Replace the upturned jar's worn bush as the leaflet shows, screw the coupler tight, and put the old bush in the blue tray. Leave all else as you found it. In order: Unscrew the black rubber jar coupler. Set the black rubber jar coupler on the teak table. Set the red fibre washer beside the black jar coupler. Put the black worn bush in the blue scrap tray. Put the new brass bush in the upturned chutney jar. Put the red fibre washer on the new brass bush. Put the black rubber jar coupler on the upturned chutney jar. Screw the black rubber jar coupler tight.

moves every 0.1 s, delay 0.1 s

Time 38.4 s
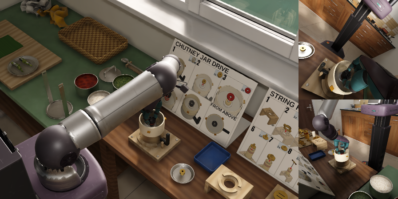C545 R499799519500600500432500427014t515527624i515567625m507545562r490542556l478542551e504700467

hold
hold
hold
hold
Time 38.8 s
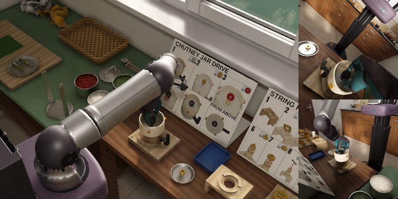C545 R499799519500600500436500423014t515527624i515567625m507545562r490542556l478542551e503700469

hold
hold
hold
hold
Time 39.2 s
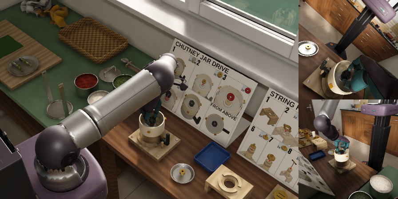C545 R499799519500600500436500423014t515527624i515567625m507545562r490542556l478542551e503700469

hold
Rt501510498i502490498
Rt499500500i500499500
Rt500498500i500502500
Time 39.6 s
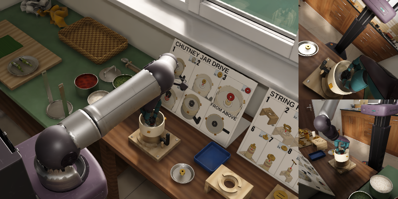C545 R499799519500600500436500423015t516526624i515567625m507545562r490542556l478542551e503700469

R499500499500502500500t500496500i500504500
R499500499500509500500t500496500i500504500
R500500499500520500500
R501499499500539500500t500498500i500502500m500499505r500498503l500499501
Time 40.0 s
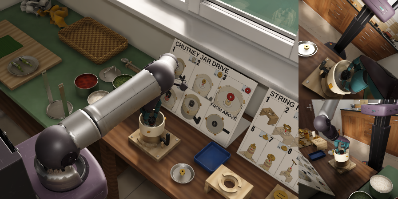C545 R498799519500600500433500426022t515522624i515572626m507545562r490542556l478542551e503700469

R501499498500556500500t500498500m500499506r500498506l501498505
R501499498500569500500m500500506r500499505l500498504
R500498498500575500500m499500506r500500503l501499506
R500498499501577501500m499500505r500500502
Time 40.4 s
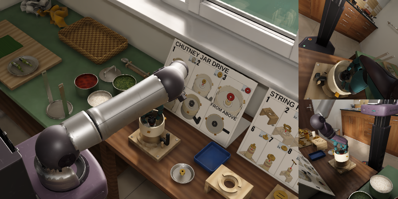C545 R499799519501600500403501475024t515520624i515573626m507544569r490540561l478540555e509698461

R500498499501577501500m500499504r500500502l501499504
R501498498501577501500m500500502r500500502l500500502
R501498498501577501500r500500502l500500501
R501498497501578500500m500500501r500500502
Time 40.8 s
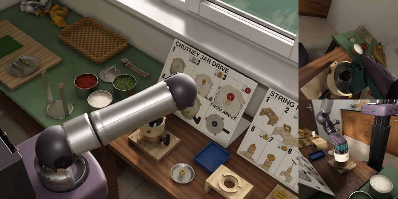C545 R499799519500600499416501554024t515520624i515574626m506544573r490540564l479539559e516690444

R500499497501578500500r500500502
R500499497500578500500
R501499497500577500500e480472522
R501499497500577499500
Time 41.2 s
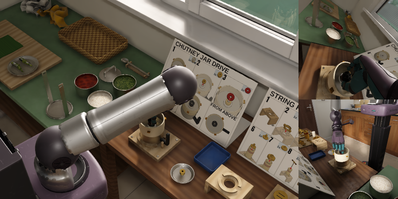C545 R498799520499600500484500599024t515519624i515574626m506543574r490540566l479539560e515679438

R501500496500577499500e475489542
R501500495499577498500e474497548
R501500495499577498500e474505549
R499499495498577499500e475513548
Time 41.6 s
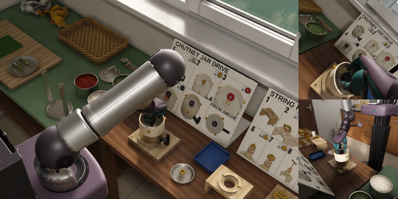C545 R499799520499600501563500578024t515520624i515574626m506543574r490540566l479539560e508674450

R498500495498577499500e478520545
R497499496498577499500e481527541
R497500496498577500500
R496500497498577500500
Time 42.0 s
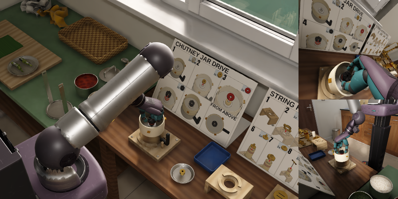C545 R500799519500600501600500506024t515520624i515574626m506543574r490540566l479539560e501679463

R496499498499577500500
R496499499499577500500
R497499499499577500500
R498499499499577501500
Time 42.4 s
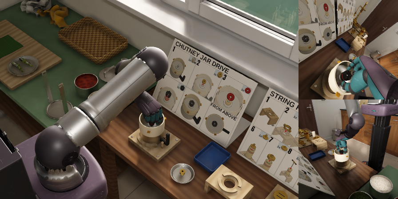C545 R499799519501600501571500430024t515520624i515574626m506543574r490540566l479539560e498689471

R498500499499577501500
R498499499500577501500
R499499499500577501500
R500499500500576501500
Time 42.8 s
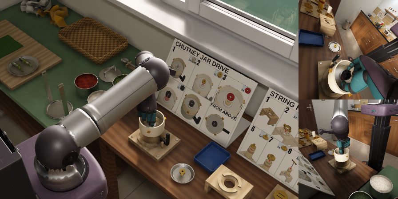C545 R498799519500600500496500400024t515520624i515574626m506543574r490540566l479539560e499700473

R501499499500576501500
R501499499500576501500
R501499499500573500500e535511451
R500499499500554501500
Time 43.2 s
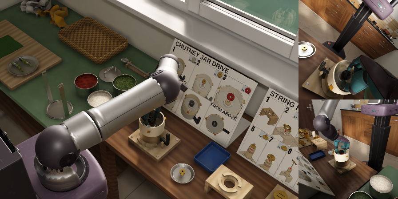C545 R499799519501600500424500435024t515520624i515574626m506543574r490540566l479539560e507705465

R500498499500532501500
R500498500
hold
hold
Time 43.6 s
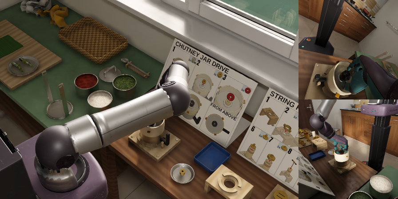C545 R499799519500600499405500468024t515520624i515574626m506543574r490540566l479539560e514707454

hold
hold
hold
Rt500504500i500495500
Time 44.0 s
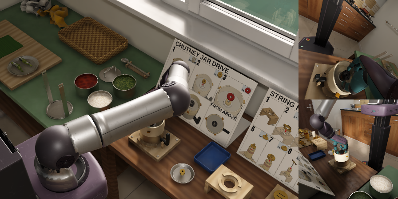C545 R499799519500600500405500468024t515520624i515574626m506543574r490540566l479539560e514707454

hold
Rt500504500i500495500
Rt500503501i500495500
Rt500503501i500495500
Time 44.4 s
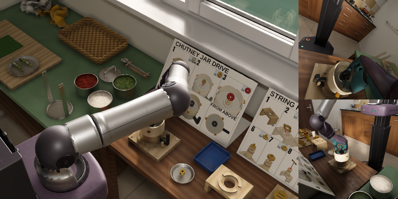C545 R499799519500600500405500468018t515524624i515569626m506543574r490540566l479539560e514707454

Rt500504500i500499500
Rt500507498i500492498m500500499r500500499
Rt501514496i502485495m500500497r500500497l500500497
Rt502519494i503479493l501500497
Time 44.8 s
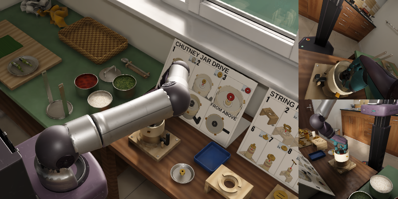C545 R499799519500600500405500468015t515525624i515567626m506543574r490540566l479539559e514707454

Rm500500497r500500497
R500499499500495500500t502520494i503480493m500500497r500500497l501501498
R500499499501486500500m500500497l500500498
R499499499501470500500m500500497r500500497l500500498
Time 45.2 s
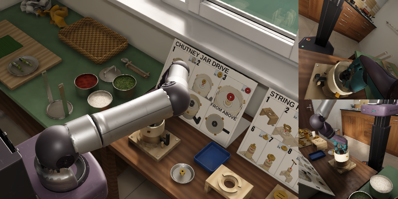C545 R499799519500600500406500466014t515526624i515566625m506544569r490540562l479540556e514707454

R499499498500451500500m500500497r500500497l500500498
R499499498500436499500
R499499499500428499500t500519495m500500497r500501497l500501498
R500499499500425499500
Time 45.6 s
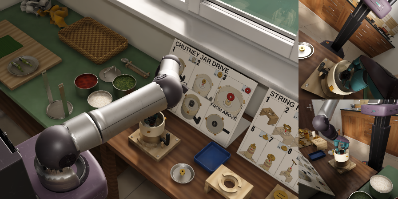C545 R499799519500600501435500424014t516526624i515566625m507544566r490540559l479540553e508708463

R500499499499424500500
R500499499499423499500m500501498r499501499l500501499
R500499499499423499500
R501499499500423499500
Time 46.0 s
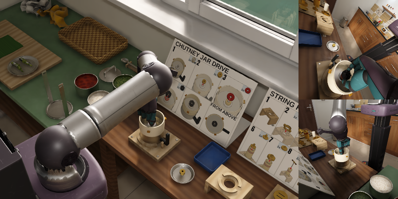C545 R499799519500600500511500401014t516526624i515566625m507544563r490541557l478541552e501703471

R500499499500422500500r500502499
R500499499500422500500
R500499499500423500500
R499499499500423499500
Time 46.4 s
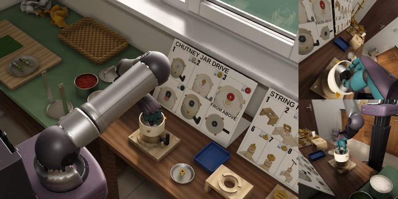C545 R499799519500600500581500442014t515526624i515566625m507545563r490543556l478542551e500692470

R499499499500423499500e511467473
R499499499500423500500
R499499499500424500500
R498499498500424500500e519478457
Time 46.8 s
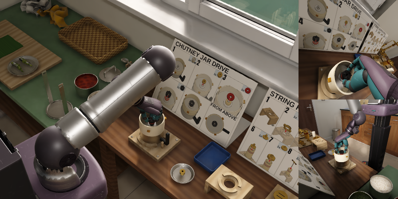C545 R499799519500600500598500522015t514526624i515566625m507545563r490543556l478542551e503681463

R498499498501423500500
R498499498501423500500
R498499498501423500500
R498500498500423500500
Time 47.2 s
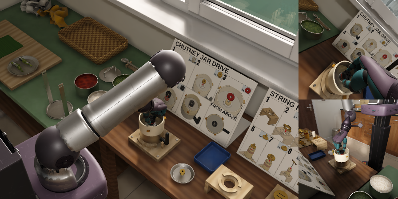C545 R499799519500600500550500587015t514526624i515566625m507545563r490543556l478542551e508675450

R499500498500423500500
R500500497500423500500e519525477
R501500497500424501500t503520494i503480494
R500499498500424501500
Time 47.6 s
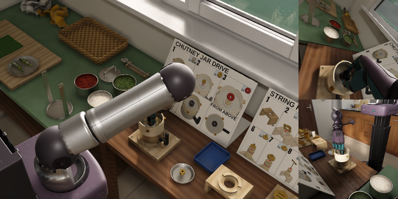C545 R499799519501600499469501595015t514526624i515566625m507545563r490543556l478542551e514677440

R500499498500424501500
R499499498500423501500
R499499498500423501500
R500499498499424501500
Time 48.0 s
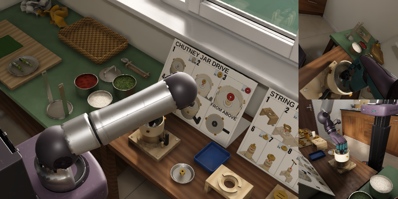C545 R499799519501600501409501541014t516526624i515566625m507545563r490543556l478542551e516688443

R500499498499424500500
R500499498499424500500
R499499499499423500500
R499499499498436500500
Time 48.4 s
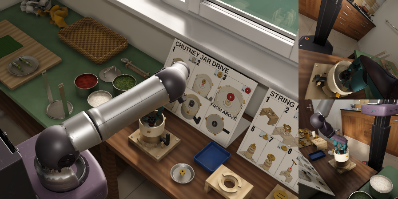C545 R499799519500600501408501460014t516526624i515566625m507545563r490543556l478542551e510697459

R499499500498458500500
Rt499519494
hold
hold
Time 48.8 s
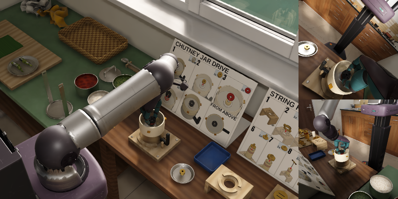C545 R499799519499600500436499423014t516526624i515566625m507545563r490543556l478542551e502700469

hold
hold
Rt500510498i502489498
Rt499500500i500499500
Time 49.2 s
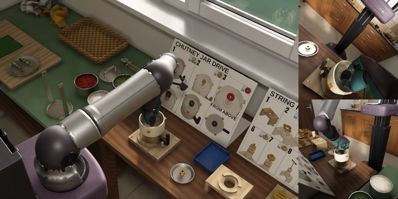C545 R499799519500600499436499423014t515527624i515567626m507545563r490543556l478542551e502700470

Rt500498500i500502500
R500499499501502499500t500496500i500504500
R500499499501510500500t500494500i500506500m500499503r500499502l500499502
R500499498501521500500m500499506r500496503l500499504
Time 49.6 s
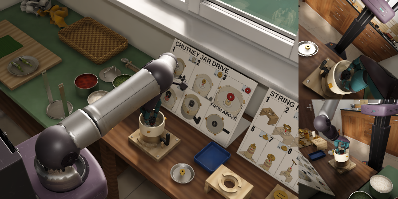C545 R499799519500600500436500423019t515523624i515571626m507545563r490543556l478542551e502700470

R500499498500539500500t500497500i500503499m500500507r500499505l500499503
R500499498500556500500m500500506r500499503l501498503
R500499498500568500500i501500500m500500505r500501505l501498503
R500498499500574500500m500500504l501499504
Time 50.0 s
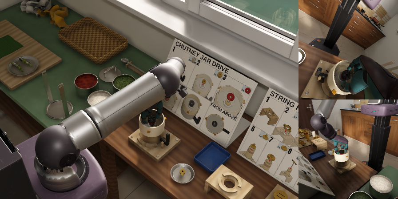C545 R499799519501600500410500457025t515519624i515574625m507544571r490541561l478539556e506699464

R500498499501576501500i500499500r500501503
R500498499501577501500r500500502
R501498498501578501500l500500501
R501498498501578501500r500499501
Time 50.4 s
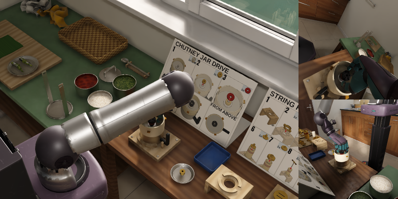C545 R499799519501600499407501536025t515519624i515574625m507544574r490541565l479539559e515692448

R501498498501578500500r500499501
R500498498501577500500
R500498498501577500500
R500499497501577500500e482474519
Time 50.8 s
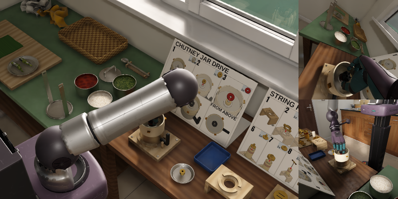C545 R499799520499600500464500593025t515519624i515574625m507544574r490540566l478539560e515681438

R501499496500577499500e479481532
R501499496499577499500t500501500e477490541
R501500495499577499500
R500500495499577499500
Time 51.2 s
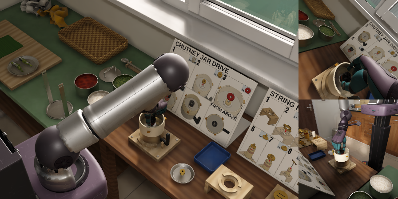C545 R499798520498600501545500589025t515519624i515574625m507544574r490540566l478539560e510674445

R499500495498577499500e475514549
R498499496498577499500e477520546
R497499496498577499500e481527541
R496499496498577499500e485532536
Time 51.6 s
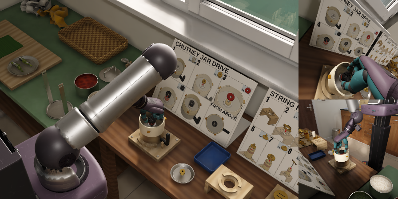C545 R500798519499600502596500526024t515520624i515574625m507544574r490540566l478539560e503677459

R495500497498577500500
R496500498498577500500
R496499499499577501500
R497499499499577501500
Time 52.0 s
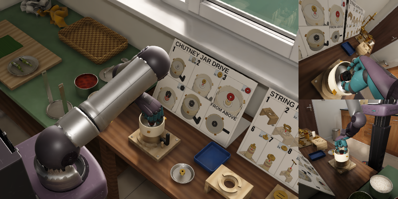C545 R499798519500600501584500446024t515520624i515574625m507544574r490540566l478539560e499686469

R497499499499577501500
R498499499499576501500
R498499499500576501500
R499499499500576500500
